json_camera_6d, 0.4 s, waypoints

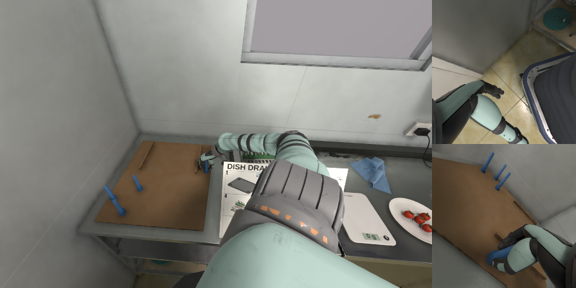R -48 119 856, -2 75 66, -98 -14 13, 18, tips 13 24 104, 17 55 106, 4 56 105. L -237 899 425, 67 53 52, 74 -43 -52, 81, tips 13 10 103, 18 -89 104, 3 -90 105. Base. Head -58 41. Camera 1498, 2 -75 -66
{"right": {"position": [-0.048, 0.119, 0.856], "rotation": [-0.184, 0.651, -0.737, -0.983, -0.136, 0.126], "gripper": 0.018, "thumb": [0.013, 0.024, 0.104], "index": [0.017, 0.055, 0.106], "middle": [0.004, 0.056, 0.105]}, "left": {"position": [-0.237, 0.899, 0.425], "rotation": [0.052, -0.735, 0.676, 0.741, -0.425, -0.519], "gripper": 0.081, "thumb": [0.013, 0.010, 0.103], "index": [0.018, -0.089, 0.104], "middle": [0.003, -0.090, 0.105]}, "base": [0.000, 0.000, 0.000], "head": [-1.019, 0.709]}

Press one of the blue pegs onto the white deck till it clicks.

{"right": {"position": [-0.048, 0.119, 0.856], "rotation": [-0.177, 0.649, -0.740, -0.984, -0.137, 0.116], "gripper": 0.000, "thumb": [0.013, 0.030, 0.104], "index": [0.017, 0.046, 0.106], "middle": [0.004, 0.048, 0.105]}, "left": {"position": [-0.237, 0.899, 0.425], "rotation": [0.051, -0.739, 0.672, 0.739, -0.424, -0.523], "gripper": 0.081, "thumb": [0.013, 0.010, 0.103], "index": [0.018, -0.089, 0.104], "middle": [0.003, -0.090, 0.105]}, "base": [0.000, 0.000, 0.001], "head": [-1.016, 0.708]}
